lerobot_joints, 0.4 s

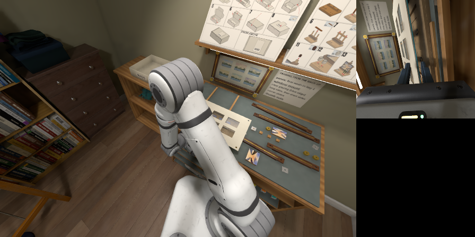R joints -58 41 137 -92 68 89, 422 186 893, 81 -46 -38, -33 19 -93, 24. Torso joints 501. Base. Camera -5 173 1526, 59 19 -78, 30 -95 0
{"j1.pos": -57.6, "j2.pos": 41.5, "j3.pos": 137.0, "j4.pos": -92.3, "j5.pos": 67.8, "j6.pos": 88.6, "grip.pos": 22, "t1.pos": 501.2, "forward.pos": 0.0, "left.pos": 0.0, "turn_left.pos": 0.0}

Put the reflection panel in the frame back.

{"j1.pos": -55.2, "j2.pos": 54.6, "j3.pos": 137.4, "j4.pos": -105.2, "j5.pos": 87.8, "j6.pos": 101.8, "grip.pos": 22, "t1.pos": 501.3, "forward.pos": -0.2, "left.pos": 0.0, "turn_left.pos": 0.0}
